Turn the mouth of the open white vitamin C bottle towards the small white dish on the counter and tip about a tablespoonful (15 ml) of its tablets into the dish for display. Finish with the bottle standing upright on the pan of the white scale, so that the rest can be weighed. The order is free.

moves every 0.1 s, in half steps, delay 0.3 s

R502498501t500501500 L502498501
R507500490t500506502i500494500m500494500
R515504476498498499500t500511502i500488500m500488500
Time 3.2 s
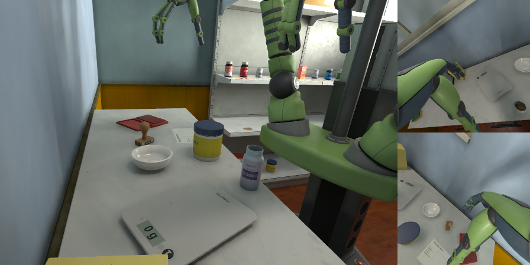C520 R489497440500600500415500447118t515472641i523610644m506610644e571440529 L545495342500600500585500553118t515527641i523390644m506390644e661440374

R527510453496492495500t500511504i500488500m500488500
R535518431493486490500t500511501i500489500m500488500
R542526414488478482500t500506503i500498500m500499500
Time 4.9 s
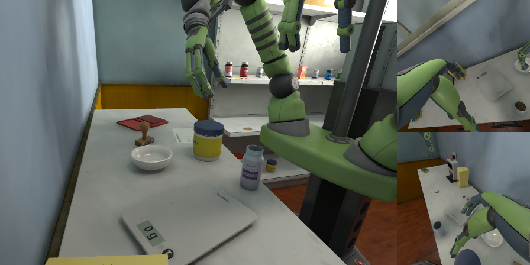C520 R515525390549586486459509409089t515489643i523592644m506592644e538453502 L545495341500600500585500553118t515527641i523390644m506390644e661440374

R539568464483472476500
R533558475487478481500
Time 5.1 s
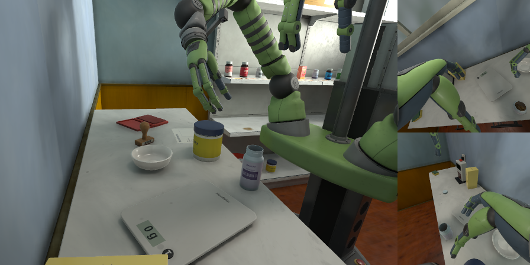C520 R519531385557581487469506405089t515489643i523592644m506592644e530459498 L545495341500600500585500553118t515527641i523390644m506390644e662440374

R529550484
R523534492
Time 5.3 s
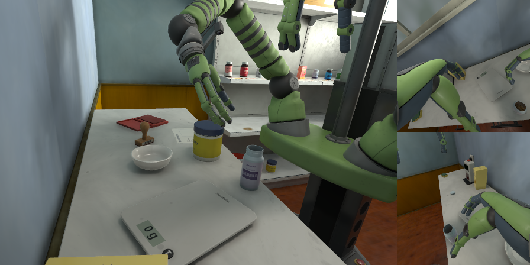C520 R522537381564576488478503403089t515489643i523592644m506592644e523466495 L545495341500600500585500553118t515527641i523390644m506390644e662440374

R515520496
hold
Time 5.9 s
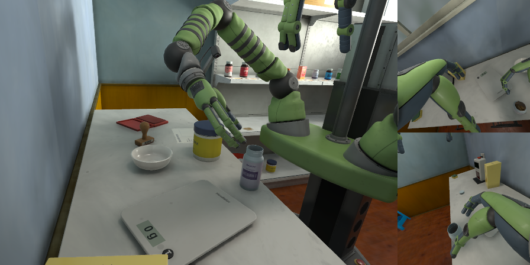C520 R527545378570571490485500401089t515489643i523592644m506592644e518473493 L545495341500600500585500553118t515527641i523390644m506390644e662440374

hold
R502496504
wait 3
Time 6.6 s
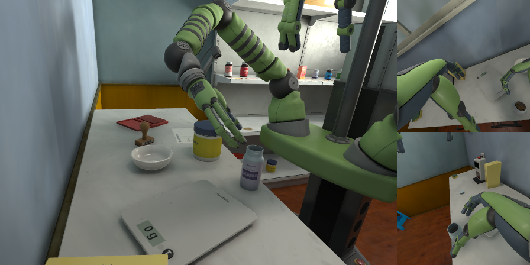C520 R527545379570571490485500401089t515489643i523592644m506592644e518472493 L545495341500600500585500553118t515527641i523390644m506390644e662440374

R520530497
R531548495t500505501i500495500m500495500
R536560494t500504501i500495500m500495500
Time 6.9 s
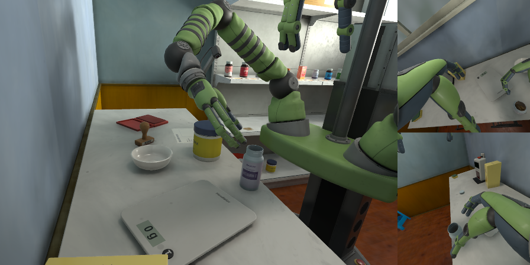C520 R528545378570571490485500401086t515490643i523591644m506591644e518472493 L545495341500600500585500553118t515527641i523390644m506390644e662440374

R541564495t500504501i500495500m500495500
R541562495t500505501i500495500m500495500
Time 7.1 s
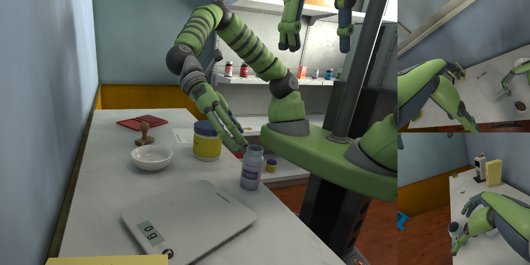C520 R529549378570571490485500401079t515494644i523588644m506587644e517474493 L545495341500600500585500553118t515527641i523390644m506390644e662440374

R535552496i500495500m500495500
R527538497t500504501i500495500m500495500
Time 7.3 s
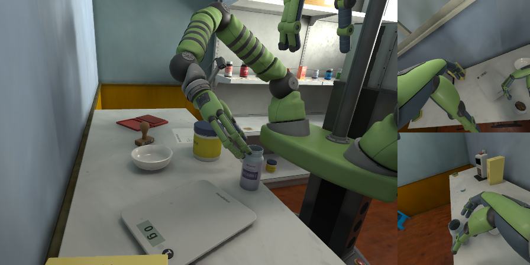C520 R532554377570571490486500401073t515496644i523584644m506584644e516476492 L545495341500600500585500553118t515527641i523390644m506390644e662440374

R517524500t500504501i500495500m500495500
Rt500504501i500495500m500495500
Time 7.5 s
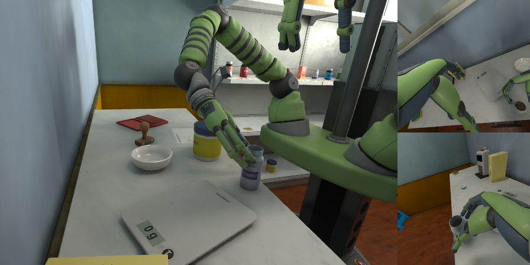C520 R535558377570571490486500401067t515499645i523581644m506581644e515478491 L545495341500600500585500553118t515527641i523390644m506390644e662440374

Rt500503500i500495500m500495500
Rt500503500i500495500m500495500
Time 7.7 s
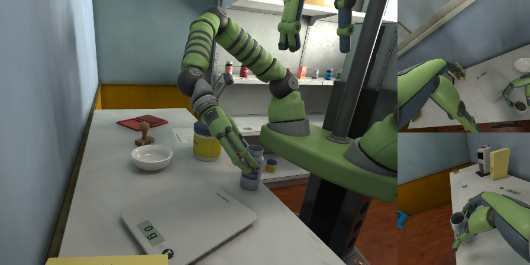C520 R537561377570571490486500401062t515501645i523578644m506578644e514479490 L545495341500600500585500553118t515527641i523390644m506390644e662440374

Rt500498499i500495500m500500499
Rt500504501i500497499m500499499
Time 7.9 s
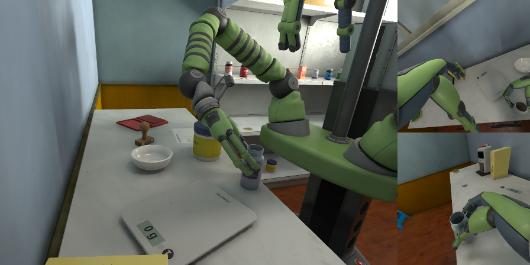C520 R537561377570571490485500401058t515503646i523575644m506575644e514479490 L545495341500600500585500553118t515527641i523390644m506390644e662440374

Rt500510502i499495498m500497499
Rt500516503i499492498m500495499
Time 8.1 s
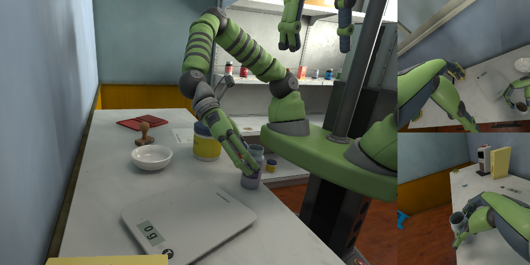C520 R537561377570571490485500401057t515502645i523573644m506574644e514479490 L545495341500600500585500553118t515527641i523390644m506390644e662440374

hold
Ri499490498m500493498
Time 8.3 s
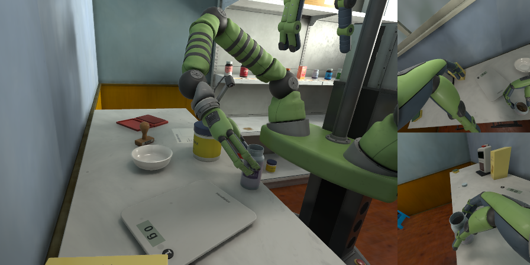C520 R537561377570571490485500401055t515504646i523573644m506574643e514479490 L545495341500600500585500553118t515527641i523390644m506390644e662440374

R502496501i499489498
R499480502
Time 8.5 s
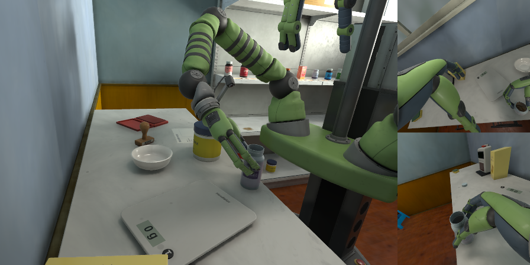C520 R537561377570571490485500401052t515507647i523574644m506574644e514479490 L545495341500600500585500553118t515527641i523390644m506390644e662440374

R496458502
R485430507500498500500
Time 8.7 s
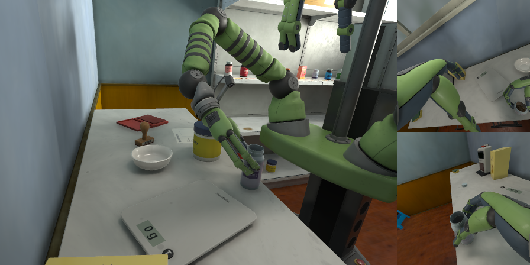C520 R537561377570571490485500401051t515508647i523573644m506574644e514479490 L545495341500600500585500553118t515527641i523390644m506390644e662440374

R471410513
R446402523
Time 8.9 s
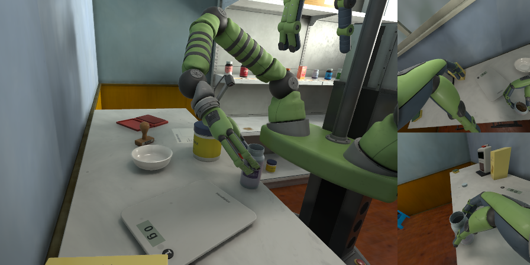C520 R537559377570571490485500401051t515508647i523573644m506573644e515478491 L545495341500600500585500553118t515527641i523390644m506390644e662440374

R422402533500496500500
R402416540
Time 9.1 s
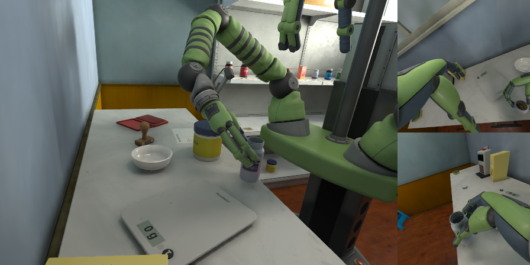C520 R535553377570571490486500401051t515508647i523573644m506573644e517475492 L545495341500600500585500553118t515527641i523390644m506390644e662440374

R387432547500494500500
R378452550505496504500
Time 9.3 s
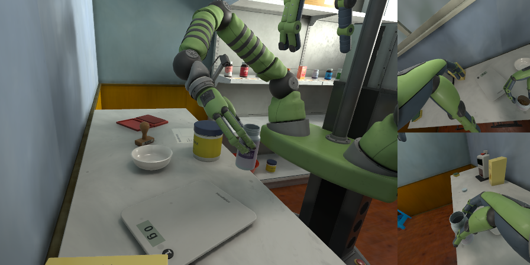C520 R530546379570571490486500401051t515508647i523573644m506573644e519472494 L545495341500600500585500553118t515527641i523390644m506390644e662440374

R375466550512496511500
R386480546520496520500
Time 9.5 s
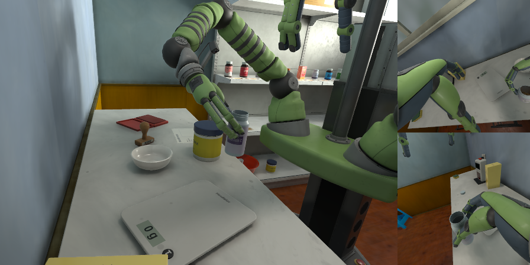C520 R522540383570571491488500401051t515508647i523573644m506573644e519471496 L545495341500600500585500553118t515527641i523390644m506390644e662440374

R398490540529496528500
R408498535534496535500
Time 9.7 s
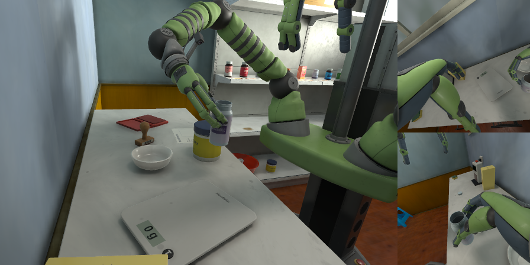C520 R512537387569572493489502401051t515508647i523573644m506573644e518472496 L545495341500600500585500553118t515527641i523390644m506390644e662440374

R413506531538496537500
R417512529536496539500
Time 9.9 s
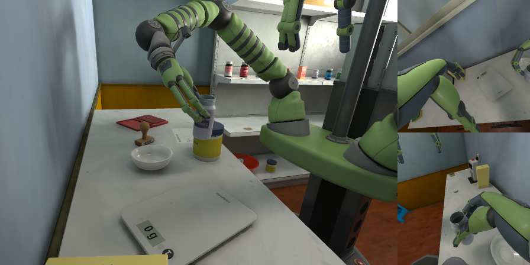C520 R503536391564577499490508401051t515508647i523573644m506573644e518472494 L545495341500600500585500553118t515527641i523390644m506390644e662440374

R419518530536498539500
R420524529536498539500
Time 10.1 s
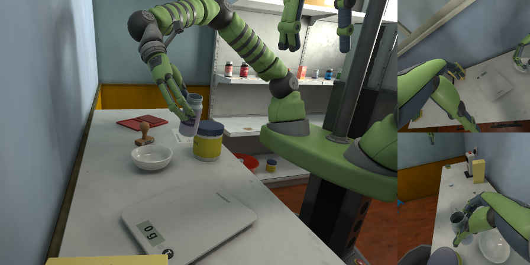C520 R496537394557582508490516402051t515508647i523573644m506573644e519472490 L545495341500600500585500553118t515527641i523390644m506390644e662440374

R423530528536498539500
R427538526536496539500
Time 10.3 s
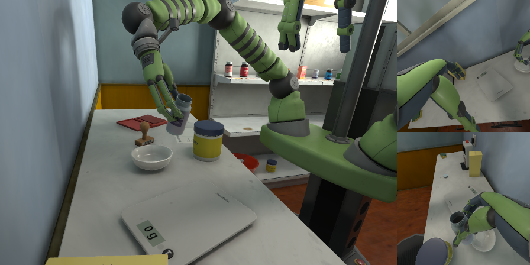C520 R489539396548586516488525404051t515508647i523573644m506573644e520472486 L545495341500600500585500553118t515527641i523390644m506390644e662440374

R428544525535496540500
R432550525537496541500
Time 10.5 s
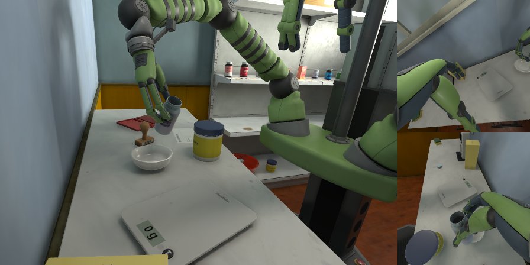C520 R482541399540588525486533407051t515508647i523573644m506573644e521473482 L545495341500600500585500553118t515527641i523390644m506390644e662440374

R436556523535496540500
R443556521535498537500
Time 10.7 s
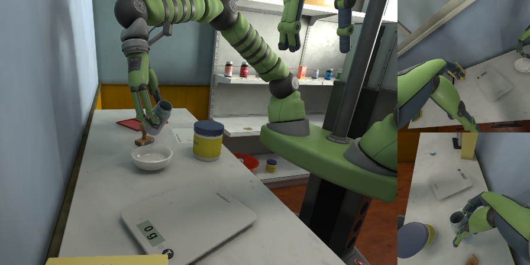C520 R476544402531589534483540410051t515508647i523573644m506573644e521474478 L545495341500600500585500553118t515527641i523390644m506390644e662440374

R453556518530498534500
R463550513525498528500
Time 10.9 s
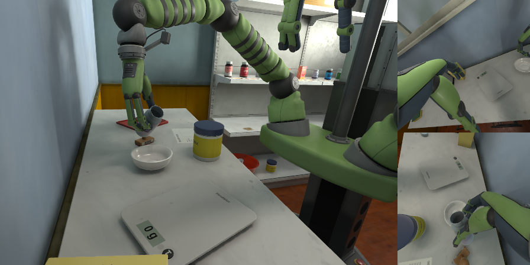C520 R470549404521588543479547414051t515508647i523573644m506573644e522475473 L545495341500600500585500553118t515527641i523390644m506390644e662440374

R473540510518498523500
R485526507512500514500
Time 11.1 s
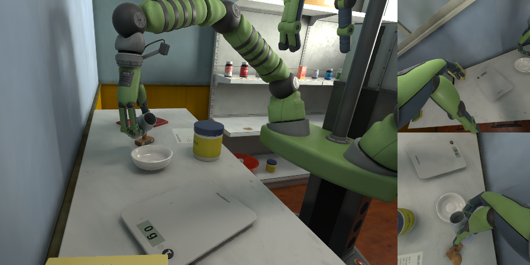C520 R465553406513585551475552419051t515508647i523573644m506573644e523477469 L545495341500600500585500553118t515527641i523390644m506390644e662440374

hold
hold
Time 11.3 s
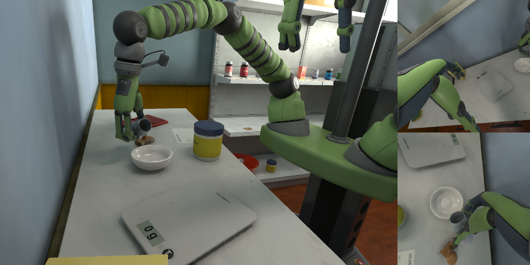C520 R462557407507583556472555422051t515508647i523573644m506573644e524478467 L545495341500600500585500553118t515527641i523390644m506390644e662440374

R500500503500500503500
hold
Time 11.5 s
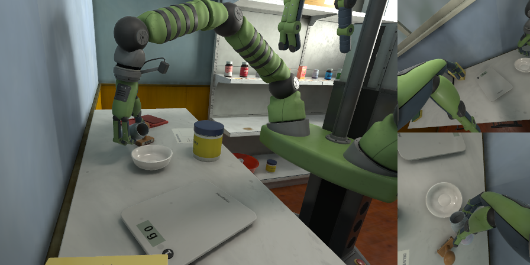C520 R461558407505581558470557423051t515508647i523573644m506573644e524478466 L545495341500600500585500553118t515527641i523390644m506390644e662440374

Rt501509501i499490498m500494499
hold
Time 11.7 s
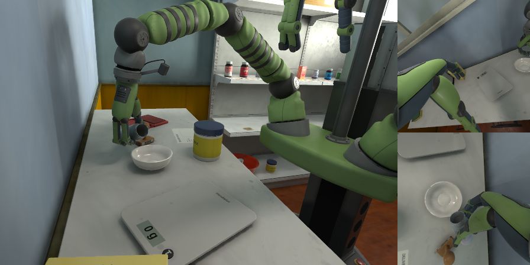C520 R461559407505581558470557423051t515508647i523573644m506573644e524478465 L545495341500600500585500553118t515527641i523390644m506390644e662440374

hold
hold
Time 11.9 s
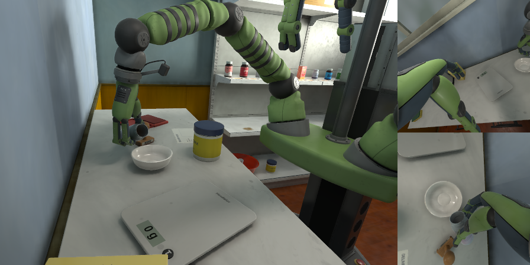C520 R461559407504581558469557423051t515508647i523573644m506573644e524478465 L545495341500600500585500553118t515527641i523390644m506390644e662440374

hold
hold
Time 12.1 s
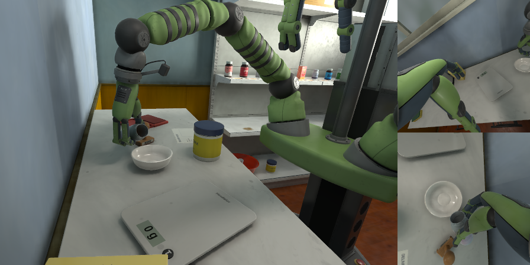C520 R461559407504581558469557423051t516508647i523573644m506573644e524478465 L545495341500600500585500553118t515527641i523390644m506390644e662440374

hold
hold
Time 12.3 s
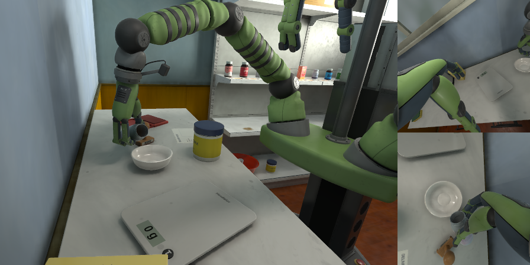C520 R461559407504581558469557423051t516508647i523573644m506573644e524478466 L545495341500600500585500553118t515527641i523390644m506390644e662440374

R502496501505500504500
R503496500509500509500
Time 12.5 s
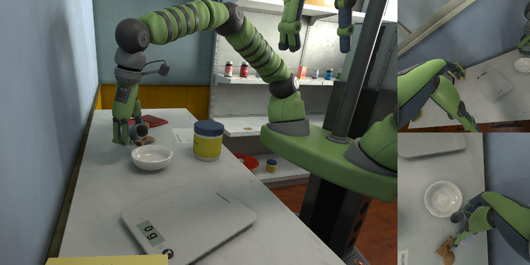C520 R461559407504581558469556423051t516508647i523573644m506573644e524478466 L545495341500600500585500553118t515527641i523390644m506390644e662440374

R504498498516500516500
R507498497521500522500t499509500
R509498494526498529500
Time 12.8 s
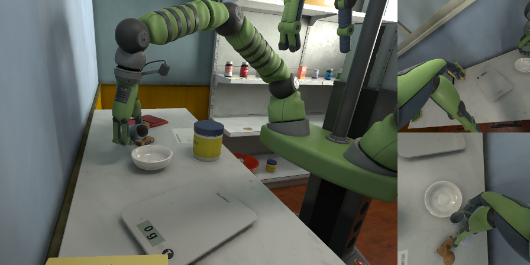C520 R461558408503581559469557424051t516508647i523573644m506573644e525478465 L545495341500600500585500553118t515527641i523390644m506390644e662440374

R513498492531498535500
R517498487534500539500
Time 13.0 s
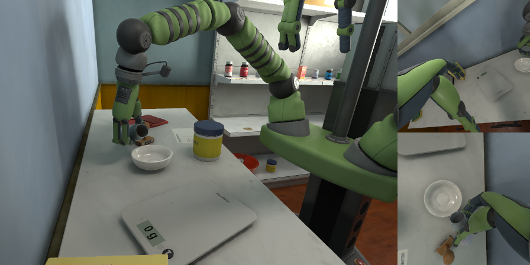C520 R461558407500578562467559426051t516508647i523573644m506573644e527478462 L545495341500600500585500553118t515527641i523390644m506390644e662440374

R519498484535500540500
R520494482537500541500
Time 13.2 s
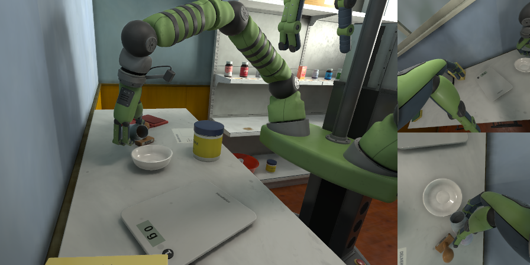C520 R461558407495573568462561431052t515506646i523573644m506573644e530477458 L545495341500600500585500553118t515527641i523390644m506390644e662440374

R523492482537500541500
R523488482537500541500
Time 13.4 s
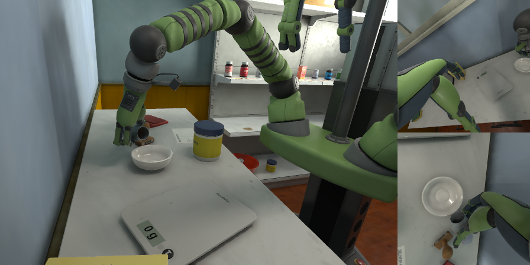C520 R462558407487566574456563436052t515506646i523573644m506573644e534477453 L545495341500600500585500553118t515527641i523390644m506390644e662440374

R526488482537500541500
R524488480537498541500
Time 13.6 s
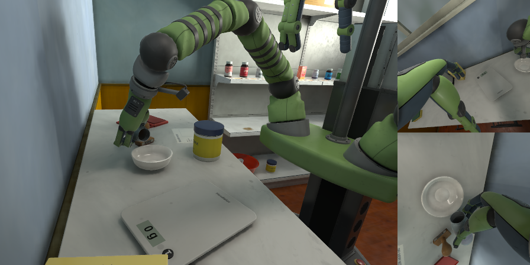C520 R463557406481556580449564443052t515506646i523573644m506573644e538478447 L545495341500600500585500553118t515527641i523390644m506390644e662440374

R524488480537498541500
R522490484538498540500
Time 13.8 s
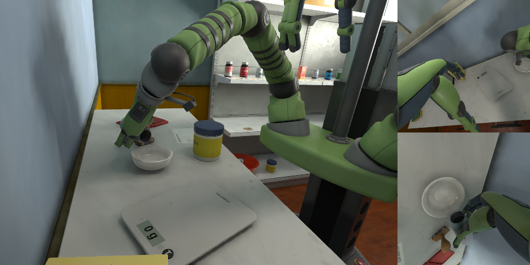C520 R464556404476546586442564449052t515506646i523573644m506573644e543480442 L545495341500600500585500553118t515527641i523390644m506390644e662440374

R521492485538500540500
R518494486537500541500t501510502i500491498
